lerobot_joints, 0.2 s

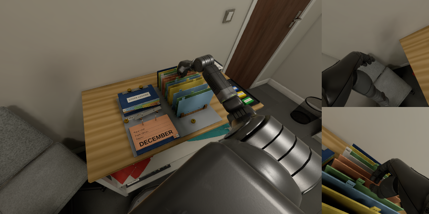R joints 12 48 12 86 42 -57 3, 506 -566 165, 24 -6 -97, 94 -24 24, 5, tips 16 38 124, 24 58 125, 6 58 125, -10 40 66, -21 39 59. L joints 86 34 -50 97 58 -106 47, 525 172 441, 0 0 -100, -100 0 0, 96, tips 15 12 123, 21 -106 124, 4 -106 125, -13 -107 122, -28 -104 102. Torso joints 376. Base. Head -38 50. Camera 53 -49 663, 50 -40 -77, -62 -79 0
{"right_j1.pos": 11.8, "right_j2.pos": 48.3, "right_j3.pos": 12.0, "right_j4.pos": 86.2, "right_j5.pos": 42.1, "right_j6.pos": -56.7, "right_j7.pos": 3.2, "right_grip.pos": 6, "right_thumb_x.pos": 15.6, "right_thumb_y.pos": 37.9, "right_thumb_z.pos": 123.7, "right_index_x.pos": 23.6, "right_index_y.pos": 58.4, "right_index_z.pos": 125.3, "right_middle_x.pos": 6.1, "right_middle_y.pos": 58.3, "right_middle_z.pos": 125.3, "right_ring_x.pos": -9.9, "right_ring_y.pos": 40.4, "right_ring_z.pos": 65.6, "right_little_x.pos": -21.5, "right_little_y.pos": 39.2, "right_little_z.pos": 59.4, "left_j1.pos": 86.2, "left_j2.pos": 33.7, "left_j3.pos": -50.1, "left_j4.pos": 97.1, "left_j5.pos": 57.6, "left_j6.pos": -105.8, "left_j7.pos": 47.0, "left_grip.pos": 100, "left_thumb_x.pos": 15.1, "left_thumb_y.pos": 12.0, "left_thumb_z.pos": 123.1, "left_index_x.pos": 21.1, "left_index_y.pos": -105.7, "left_index_z.pos": 124.2, "left_middle_x.pos": 4.0, "left_middle_y.pos": -106.2, "left_middle_z.pos": 125.3, "left_ring_x.pos": -12.5, "left_ring_y.pos": -106.9, "left_ring_z.pos": 121.5, "left_little_x.pos": -28.1, "left_little_y.pos": -104.4, "left_little_z.pos": 102.2, "t1.pos": 375.7, "forward.pos": 0.0, "left.pos": 0.0, "turn_left.pos": 0.0, "pan.pos": -38.1, "tilt.pos": 50.0}

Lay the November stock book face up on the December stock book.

{"right_j1.pos": 11.5, "right_j2.pos": 47.9, "right_j3.pos": 11.9, "right_j4.pos": 85.7, "right_j5.pos": 41.9, "right_j6.pos": -56.0, "right_j7.pos": 2.9, "right_grip.pos": 9, "right_thumb_x.pos": 15.4, "right_thumb_y.pos": 35.7, "right_thumb_z.pos": 124.3, "right_index_x.pos": 23.6, "right_index_y.pos": 57.8, "right_index_z.pos": 125.2, "right_middle_x.pos": 6.1, "right_middle_y.pos": 58.3, "right_middle_z.pos": 125.2, "right_ring_x.pos": -10.0, "right_ring_y.pos": 40.6, "right_ring_z.pos": 65.2, "right_little_x.pos": -21.6, "right_little_y.pos": 39.6, "right_little_z.pos": 59.1, "left_j1.pos": 86.3, "left_j2.pos": 33.6, "left_j3.pos": -50.2, "left_j4.pos": 97.1, "left_j5.pos": 57.6, "left_j6.pos": -105.8, "left_j7.pos": 47.0, "left_grip.pos": 100, "left_thumb_x.pos": 15.1, "left_thumb_y.pos": 12.0, "left_thumb_z.pos": 123.1, "left_index_x.pos": 21.1, "left_index_y.pos": -105.7, "left_index_z.pos": 124.2, "left_middle_x.pos": 4.0, "left_middle_y.pos": -106.2, "left_middle_z.pos": 125.3, "left_ring_x.pos": -12.5, "left_ring_y.pos": -106.9, "left_ring_z.pos": 121.5, "left_little_x.pos": -28.1, "left_little_y.pos": -104.4, "left_little_z.pos": 102.2, "t1.pos": 375.6, "forward.pos": 0.0, "left.pos": -0.2, "turn_left.pos": 0.0, "pan.pos": -38.0, "tilt.pos": 50.0}
